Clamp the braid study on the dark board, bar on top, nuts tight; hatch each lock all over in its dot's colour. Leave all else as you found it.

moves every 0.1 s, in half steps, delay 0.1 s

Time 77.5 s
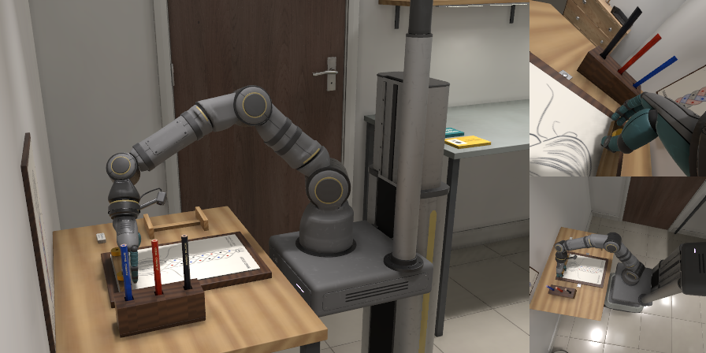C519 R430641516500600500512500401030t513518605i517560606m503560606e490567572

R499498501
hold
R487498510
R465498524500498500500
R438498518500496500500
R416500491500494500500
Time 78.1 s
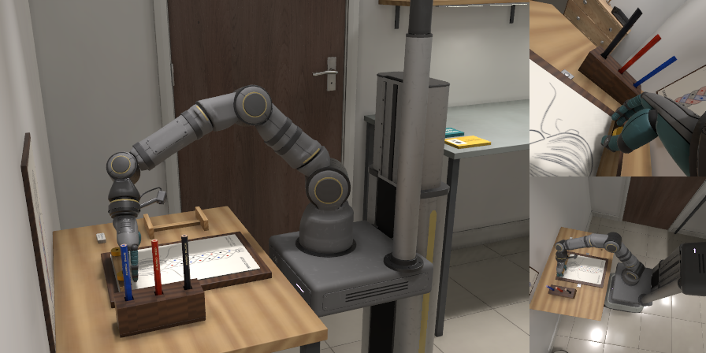C519 R429641517500600500512500401030t513518605i517560606m503560606e490568573

R440502467500494500500
R497502458500494500500m500497499
R559500474500494500500
R593498510501494501500
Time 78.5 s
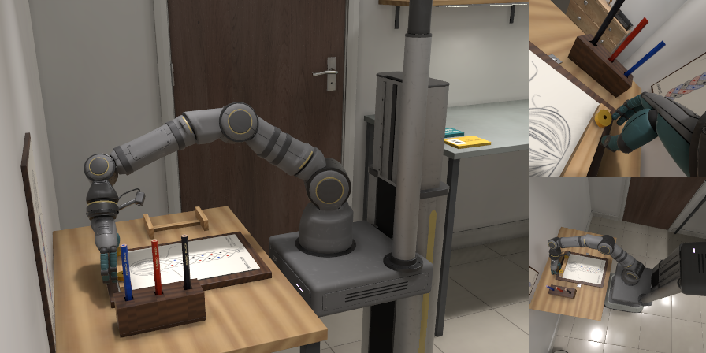C519 R419641515501600500516500401030t513518605i518561606m503560605e482576569

R567498540500494500500t501500500m500501500
R505500547500494500500t504505500
R441500526500494500500
R405500488500494500500t500501500
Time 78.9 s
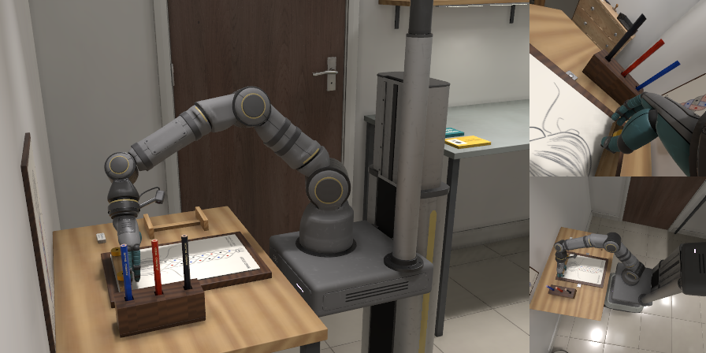C519 R430641518500600500519500402031t512517605i517560606m503561605e489568573

R430502471497478500500
R487502482491450497500m500496499
R534502500487440496500t500506500i500500499m500495500
R541498509490454496500i500501500m500495500
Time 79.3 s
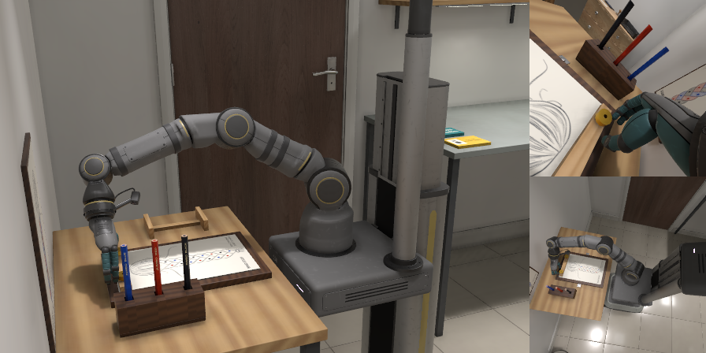C519 R419641516500600499526499403031t513518605i518561606m503562605e480580569

R526498508494476497500t500506500m500495500
Rt500505500m500495500
R503500500t500501500m500495500
Rt502512496i500492498m500497498
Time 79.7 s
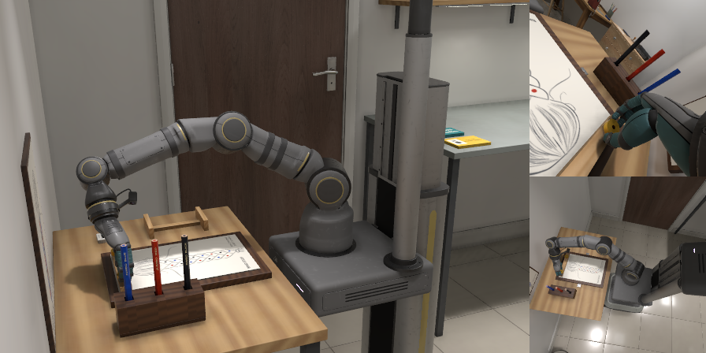C519 R424641516503600495548494413023t512523605i518562606m503556605e479582569

Rt503525490i500484496m501494497
Rt505536482i499478492m501490495
R503498500500506500500t505535482m501488495
R503498500500534500500i499480492m500487494
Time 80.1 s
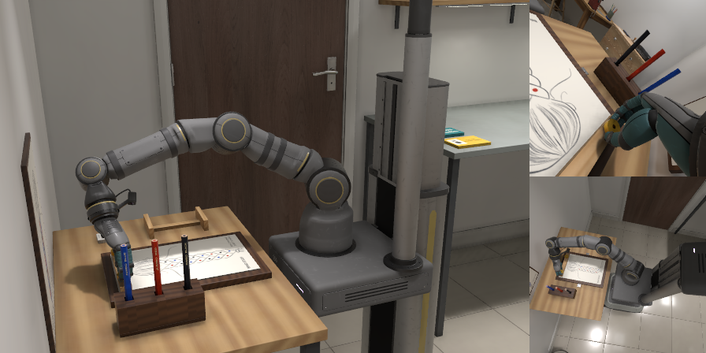C519 R424641516503600495548494413018t512526604i518557604m504555605e478582569

R503498497500566500500m500487495
R503498497500592500500t506534482i500480493
R503498497500606500500
R503500497500610500500
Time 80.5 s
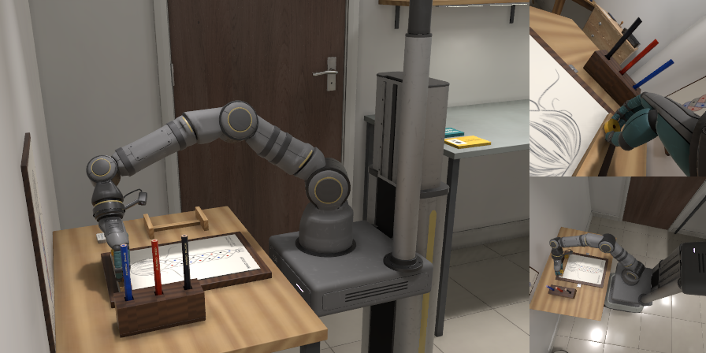C519 R424641516502600494524494403017t510526604i517556604m503554605e483575573

R501500496500612500500
R500500497499612501500t511535482
R499500499499612501500
R499500499500608500500
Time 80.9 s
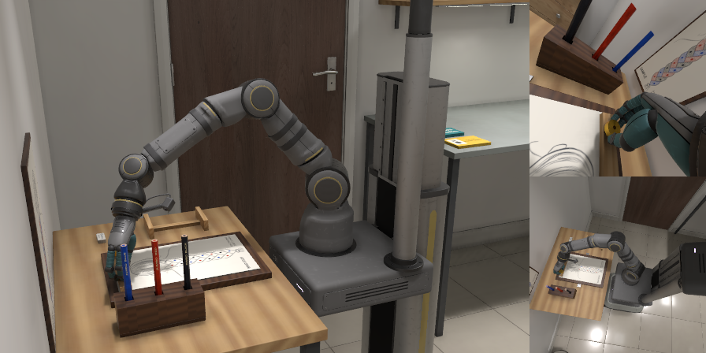C519 R425642516499600495466495406016t505526604i518554604m503554605e496562573

R499500499500604500500t516535482i499483494
R497498500499580501500
R499496499
R499496499499522501500t520533482i498481492
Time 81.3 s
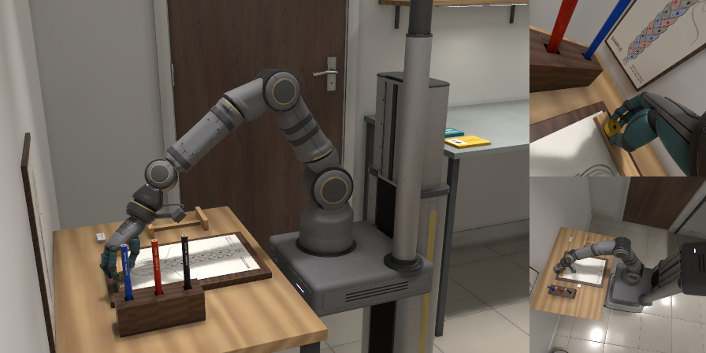C519 R425642516496600497422495438014t503528603i519555605m502554605e506557565

Rt519530483i499479491m501493496
hold
Ri499478490m501498499
hold
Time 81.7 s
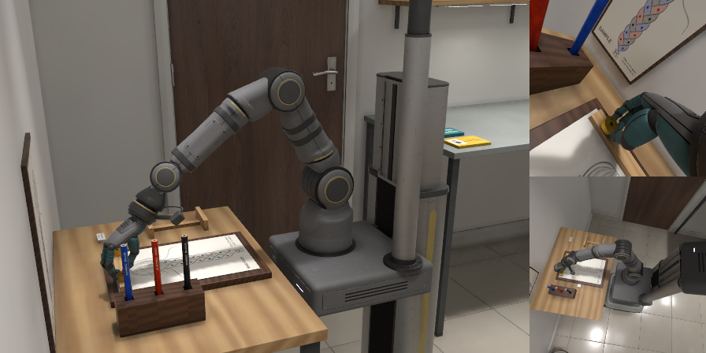C519 R424642517495600497416494446007t506532602i518556605m503547602e508556563

Rt513520491i498485494m500499500
Rt503505499i498497500m500499500
Rt500499500i499501500m500500499
Rt500499500i500501500m500501499
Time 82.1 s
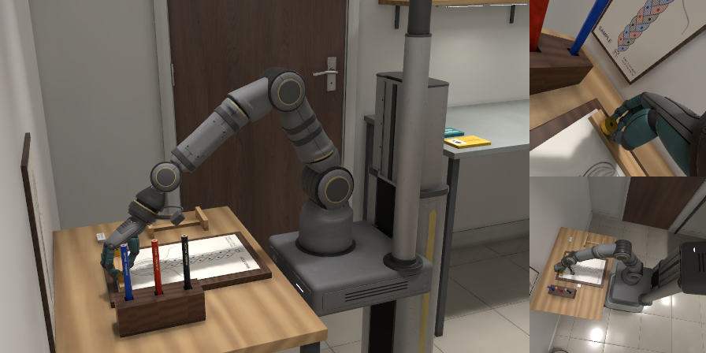C519 R424642517495600497416494446009t505531602i519557605m503547602e508556563

Rt501499500i500502500m500502500
Rt501498500i500502500m500503500
Rt504492501i499505500m500508501
Rt507490501m500511502
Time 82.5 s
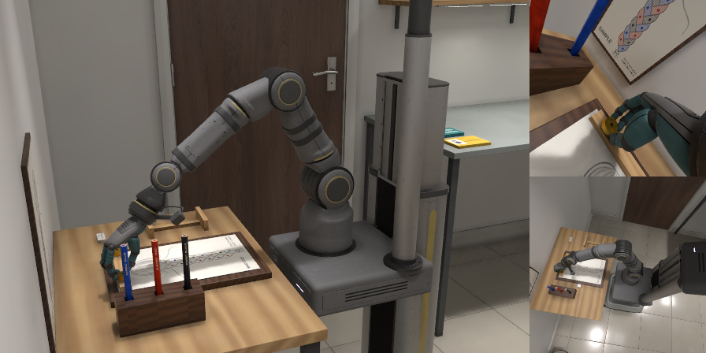C519 R424642517495600497416494446014t504528602i519559605m503549602e508556562

Rt510490501i499502500m501510502
Rt509493501i500499500m501508502
R499500501500492500500t503499501i500497500m501502501
R500500503500466500500i500497500m500498501e479506527
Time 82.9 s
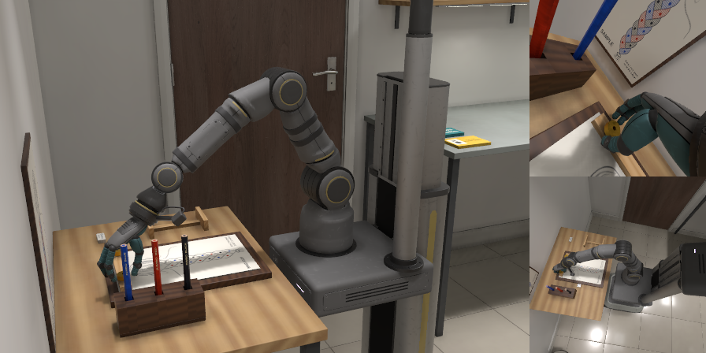C519 R425641516495600497416494446032t513517604i518562605m503561605e508556562

R500500503500436500500t498503500
R497498503499410501500t499502500
R496496501499394501500
R496494501497386500500
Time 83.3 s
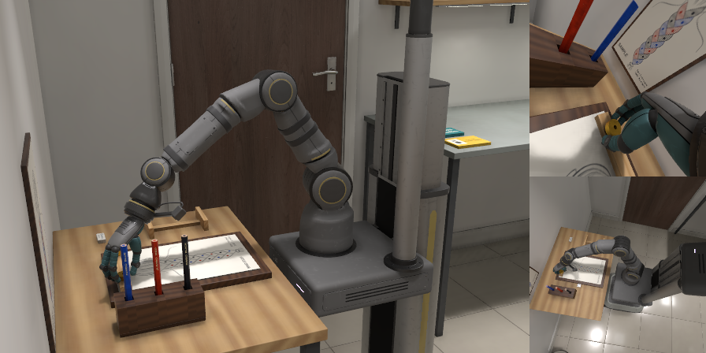C519 R425642516497600496439495421028t513519604i518559605m503559606e504558568

R497496503497386500500t500501500i500499500m500498500
R499498504497412500500t500504500i500496500m500494500
Rt500499500
R500500503500478500500i500496500m500494500
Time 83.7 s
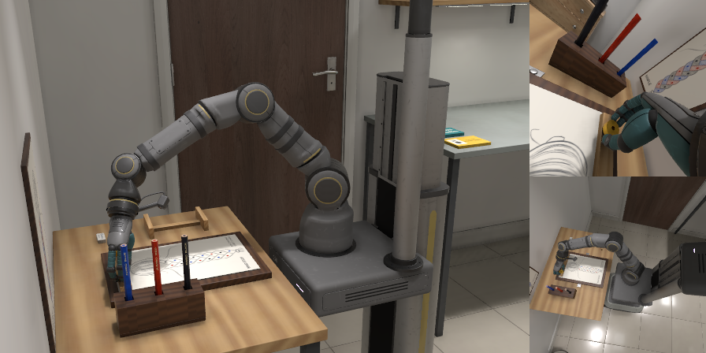C519 R424641516499600494487494401025t513520604i518558605m503557606e492566573

Rt500504499i500498499m500498499
Rt501519495i499489497m500494497
Rt503531488i499481493m501490495
Rt504532485i499478491m501488494
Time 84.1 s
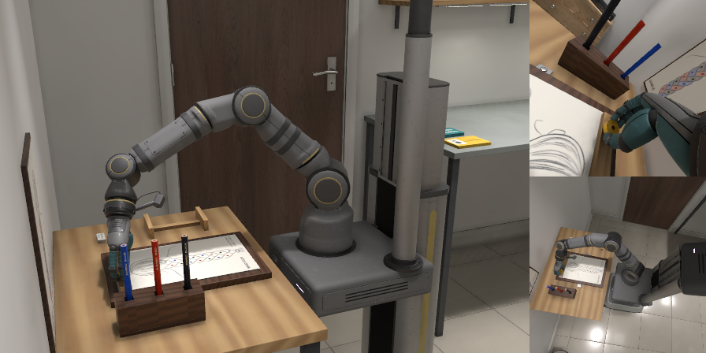C519 R424641516500600494497494400018t513524604i518556605m503554605e490568573

R501500501500502500500t502524491i499483494m501491496
R503500500500528500500t503526489i499480492m500489495
R501500499500560500500t503530486i500478491m500488495
R501500499500590500500
R501500499500604500500t504524490i499483494m501492496
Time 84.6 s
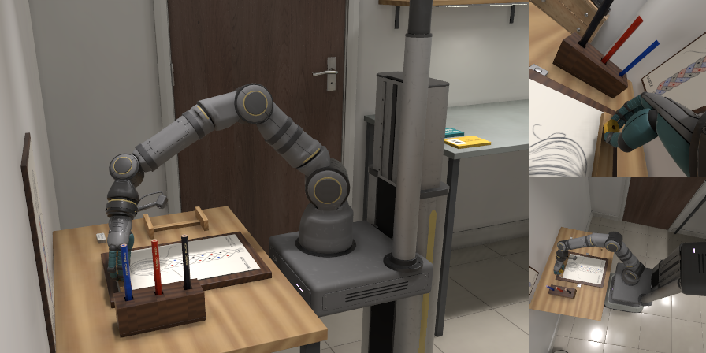C519 R424641516499600494485494401017t512524604i518555605m503553605e492565573

R501500499500608500500t506527488i496483493m501491496
R501502499500610500500t510530486i496482492m501489495
R500502500500606500500t513531485i498480491m501487494
R500500500499598501500t516531485
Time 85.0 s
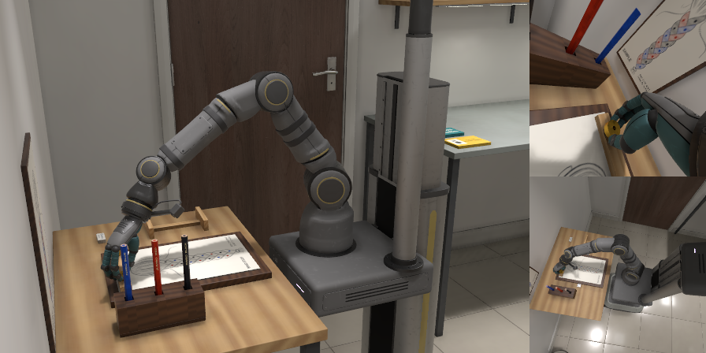C519 R425642516497600496441495420016t505525603i518554604m503554605e503558568

R499498501499584501500t518531485e558496414
R503494494499556501500t516528486i504478491m500492497
hold
R505494486500510503500t510525487i504478491m501493498
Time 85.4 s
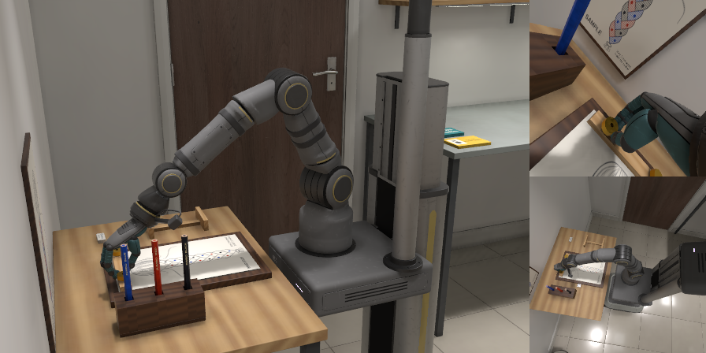C519 R424642518495600498407495464005t506532601i513553604m503546602e512556556

hold
Rt511525488i503477491m500495499
Rm500494498
Rt512525487i503476490m500493497
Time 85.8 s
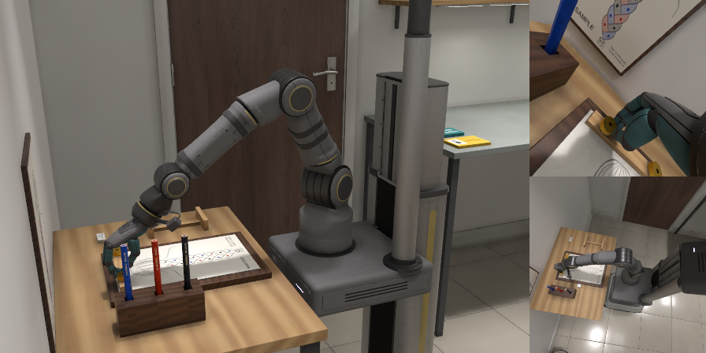C519 R423642518494600498405494469000t504535600i514552604m504544602e513556554

R507494484t511519491i502480491m500497498
R507490484t509503499i502492497m500507501
R507484484t506486503i503505500m500516502
R505480486t506482503i503509500m500514502
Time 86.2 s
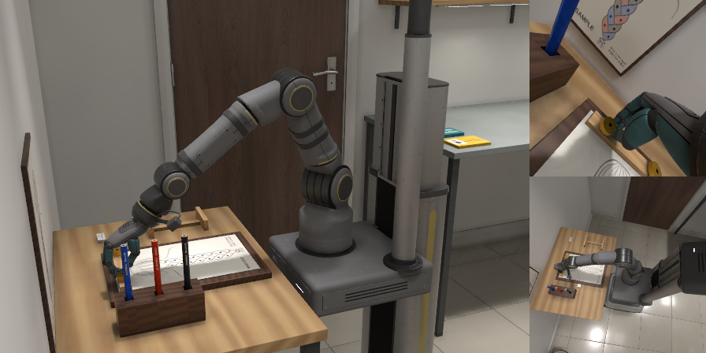C519 R424641518494600498405494469004t504534601i514554605m503547603e513556554

Rt508482503i502509500m500512502
Rt510486502i502506500
R499498501t504496501i502502500
Rt501501500
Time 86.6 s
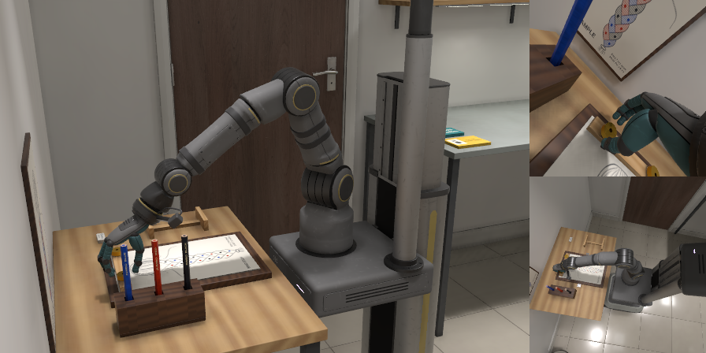C519 R425639515494600498406494468034t512515604i517563605m503561605e514556554

Ri500499500
hold
R500500500500492500500i499500500m500499500
R500502503500468497500t500506499i500497499m500497499
R500502503501442499500t500502500i500498500m500499500e461498560
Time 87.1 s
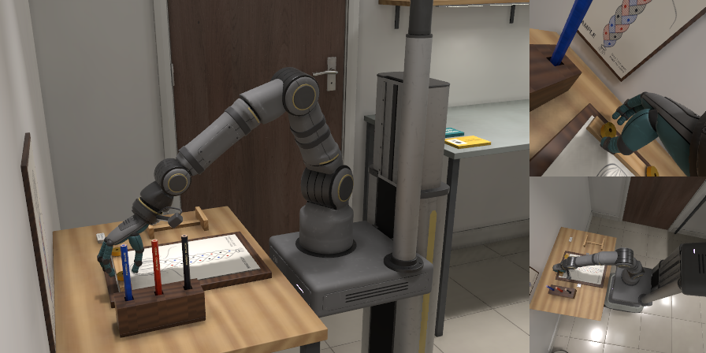C519 R425639515494600498406494466033t513516604i517562605m503562605e514556555

R499500504501418499500t500507499i500496500m500498499
R499494501499400501500t500499501i500501501m500501501
R497492500497386500500i500501500
R496492501494376500500i500501500m500501500
